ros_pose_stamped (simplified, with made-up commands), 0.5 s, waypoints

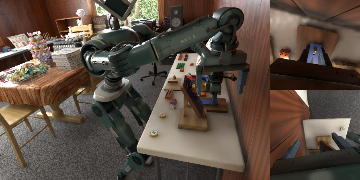R 583 -258 281, -1 0 -100, -93 -36 0, 110. L 537 82 28, 0 0 -100, 19 -98 0, 35. Base. Camera 623 -790 560, -50 74 -45, 86 50 -13
right_pose: {position: {x: 0.5829, y: -0.2584, z: 0.2805}, orientation: {x: 0.825, y: -0.565, z: -0.003, w: 0.001}}
right_gripper: {position: 0.1100}
left_pose: {position: {x: 0.5374, y: 0.0824, z: 0.0280}, orientation: {x: 0.996, y: 0.093, z: 0.002, w: 0.001}}
left_gripper: {position: 0.0353}
base: {forward: 0.0000, left: 0.0000, turn_left: 0.000}

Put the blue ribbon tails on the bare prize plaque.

right_pose: {position: {x: 0.5655, y: -0.2584, z: 0.2675}, orientation: {x: 0.818, y: -0.575, z: -0.002, w: 0.001}}
right_gripper: {position: 0.0667}
left_pose: {position: {x: 0.5375, y: 0.0822, z: 0.0290}, orientation: {x: 0.996, y: 0.093, z: 0.002, w: 0.001}}
left_gripper: {position: 0.0503}
base: {forward: -0.0001, left: 0.0000, turn_left: 0.000}
